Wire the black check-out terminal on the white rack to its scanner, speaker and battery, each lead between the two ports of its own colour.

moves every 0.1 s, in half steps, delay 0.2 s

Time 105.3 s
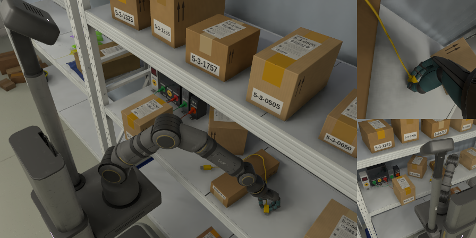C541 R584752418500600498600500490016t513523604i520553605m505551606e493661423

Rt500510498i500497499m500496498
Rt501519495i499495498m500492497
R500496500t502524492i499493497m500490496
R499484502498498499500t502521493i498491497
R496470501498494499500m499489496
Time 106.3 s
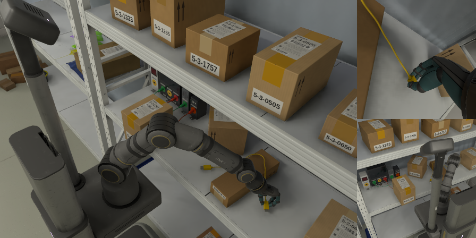C541 R582745418500600496600500498012t513525605i520550606m506550606e489657420

R440456538495446497500
R429470558495450495500
R419480572496452493500e436476477
R414486581496454493500e436478483
R413488585498456493500e438482484
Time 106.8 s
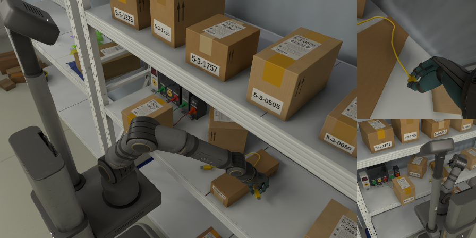C541 R571734424505600493593498536012t513525605i520550606m506550606e476651410

R413488585498456493500
R411488584498456491500
R411488584496456491500
R411490586498458491500
R415490587498458493500t503520493m499489494
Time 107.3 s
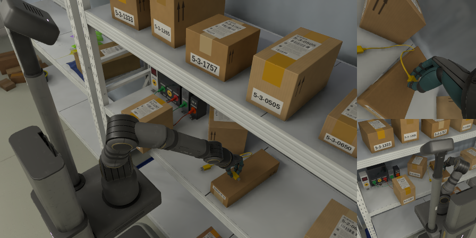C541 R550731444516599493573494568012t513525605i520550606m506550606e460647407

R418492590500458494500
R425494594500460494500
R433496598501462496500
R438500601503464497500
R441502604505464497500
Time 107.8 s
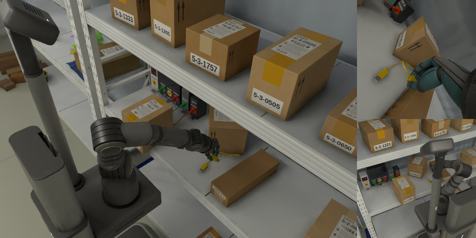C541 R534729462523597496550492586012t514525605i520550606m505549605e454647404

R443502605505466497500t500520493
R443502605505466497500
R445502605505466497500
R447502606503464497500
R451502605501462498500
